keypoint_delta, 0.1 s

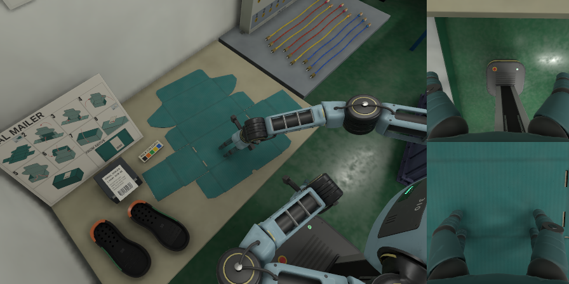R 87 901 483, -20 94 28, 82 0 57, 112, tips 19 -65 131, 19 66 131, -19 66 131, -19 -66 131. L 262 852 218, -8 99 8, 71 0 70, 112, tips 19 93 114, 19 -94 113, -19 -94 113, -19 94 113. Base. Camera 1722, -1 88 48, 100 1 0

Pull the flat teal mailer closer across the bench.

R509505497504502495502502497t500500500i500500500m500499500r500500500 L496522493491499509491499509t500500499i500500500m500500500r500500500 B500500500
